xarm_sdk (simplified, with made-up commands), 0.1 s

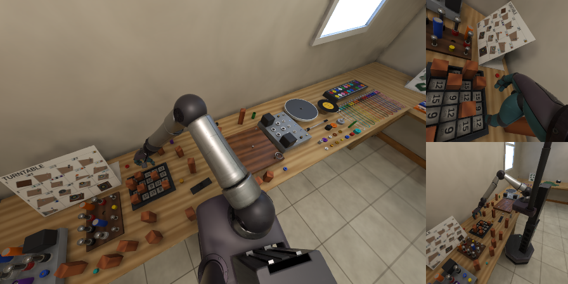R 478 439 156, 1 0 -100, 31 95 0, 67, tips 15 5 125, 24 87 126, 6 88 126, -10 40 66, -22 39 59. Base. Camera 13 140 926, 56 -13 -82, -23 -97 0
arm.set_servo_cartesian([478.5, 439.2, 155.9, 179.9, 0.3, 162.1])
arm.set_gripper_position(596)
arm.move_thumb(15.3, 5.2, 124.5)
arm.move_index(23.8, 87.5, 125.7)
arm.move_middle(6.1, 87.5, 125.8)
arm.move_ring(-9.9, 39.8, 65.9)
arm.move_little(-21.6, 39.2, 59.3)
base.move(0.0, 0.0, 0.0)

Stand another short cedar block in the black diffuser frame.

arm.set_servo_cartesian([504.1, 395.4, 148.9, 180.0, 0.3, 149.6])
arm.set_gripper_position(597)
arm.move_thumb(15.4, 5.3, 124.5)
arm.move_index(23.7, 87.7, 125.7)
arm.move_middle(6.0, 87.7, 125.9)
arm.move_ring(-9.9, 39.8, 66.1)
arm.move_little(-20.7, 39.0, 59.0)
